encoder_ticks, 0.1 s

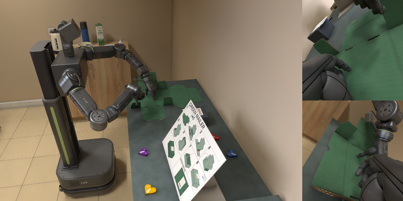R joints 46 52 -50 115 82 -62 -21, 457 -119 813, 3 10 -99, 33 94 10, 32, tips 12 9 91, 13 70 91, 5 37 63, -8 34 56, -18 33 50. L joints 85 27 -103 88 84 -37 2, 552 2 770, 1 -1 -100, -50 87 -1, 61, tips 12 11 103, 13 -88 104, 5 -37 63, -8 -33 56, -18 -33 50. Torso joints 594. Base. Camera 406 -1462 1662, 9 84 -53, 99 -12 -3
2572,2641,1477,3360,2985,1342,1810,32,12,9,91,13,70,91,5,37,63,-8,34,56,-18,33,50,3016,2360,878,3048,3007,1625,2075,61,12,11,103,13,-88,104,5,-37,63,-8,-33,56,-18,-33,50,594,0,0,2048

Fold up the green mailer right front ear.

2603,2542,1436,3355,2894,1323,1904,31,13,9,91,12,69,91,5,37,62,-8,34,55,-18,33,50,3004,2353,871,3036,3003,1630,2075,46,21,-6,107,15,-75,107,5,-37,63,-8,-33,56,-18,-33,51,593,0,0,2048
